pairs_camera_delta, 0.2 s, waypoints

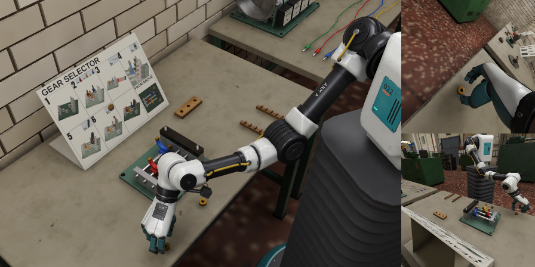R -100 300 1185, -1 69 72, -39 66 -64, 39, tips 15 20 125, 23 74 126, 6 74 126, -10 40 66, -21 39 59. Base. Camera 1954, 1 -69 -72

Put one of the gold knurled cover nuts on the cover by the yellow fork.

position x=+0 y=+9 z=+11 thumb thumb_x=+0 thumb_y=-1 thumb_z=+0 index index_x=+0 index_y=+1 index_z=+0 middle middle_x=+0 middle_y=+1 middle_z=+0 ring ring_x=+0 ring_y=+0 ring_z=+0 little little_x=+1 little_y=+0 little_z=-1 | base forward=+0 left=+0 turn_left=+0.0
